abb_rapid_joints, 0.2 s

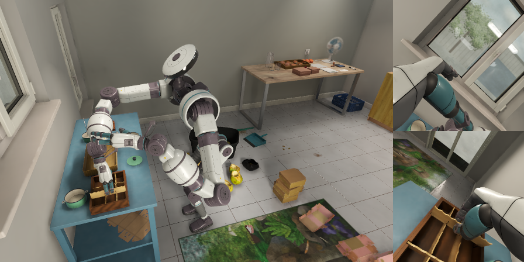R joints 116 10 -105 87 -79 38 161, 657 265 86, 0 2 -100, 1 100 2, 0, tips 22 49 152, 29 67 154, 6 66 154. L joints 32 44 26 138 67 -46 78, 599 297 475, 47 -88 -10, -87 -44 -24, 119, tips 21 14 152, 30 -130 154, 6 -130 154. Torso joints 426. Base. Camera 577 1345 1078, -33 -79 -52, -92 38 1
T_ROB_R: MoveAbsJ [116.5,10.2,-105.0,87.3,-78.6,38.0,160.6], vmax, fine, tool0;
T_ROB_R: g_MoveTo 0.0;
T_ROB_R: Set_thumb [21.9,49.2,152.5];
T_ROB_R: Set_index [29.1,67.2,153.9];
T_ROB_R: Set_middle [6.0,66.3,154.0];
T_ROB_L: MoveAbsJ [31.6,44.3,25.7,137.8,66.5,-46.5,78.0], vmax, fine, tool0;
T_ROB_L: g_MoveTo 119.0;
T_ROB_L: Set_thumb [21.4,13.5,151.9];
T_ROB_L: Set_index [29.9,-129.6,153.6];
T_ROB_L: Set_middle [5.8,-130.1,154.5];
Set_torso [425.9];
Set_base [0.0,0.0,0.0];

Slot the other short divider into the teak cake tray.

T_ROB_R: MoveAbsJ [116.5,10.2,-105.0,87.4,-78.7,37.9,160.7], vmax, fine, tool0;
T_ROB_R: Set_thumb [25.6,68.3,145.4];
T_ROB_R: Set_index [28.9,54.1,148.4];
T_ROB_R: Set_middle [6.5,58.3,150.1];
